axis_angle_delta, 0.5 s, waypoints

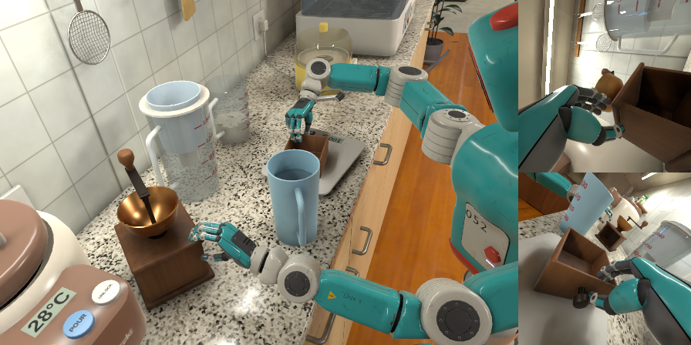R 249 -387 907, 18 38 -91, 84 42 35, 18, tips 10 17 82, 16 45 83, 4 46 83, -7 27 43, -14 26 38. L 542 -127 946, 83 -43 -36, -9 53 -84, 28, tips 10 -12 82, 14 -50 83, 3 -50 83, -8 -50 81, -18 -52 72. Camera 560 312 1407, -22 -76 -61, -94 34 -9

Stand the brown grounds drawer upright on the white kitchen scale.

right position: -0.5 -0.4 0.0; gripper: 2.4; thumb: 0.0 -0.4 0.1; index: 0.0 0.0 0.0; middle: 0.0 0.0 0.0; ring: 0.0 0.0 0.0; little: 0.0 0.0 0.1
left position: -0.5 0.8 0.3; gripper: 2.8; thumb: 0.0 0.0 0.0; index: 0.0 0.0 0.0; middle: 0.0 -0.1 0.0; ring: 0.0 0.0 0.0; little: 0.0 0.0 0.0
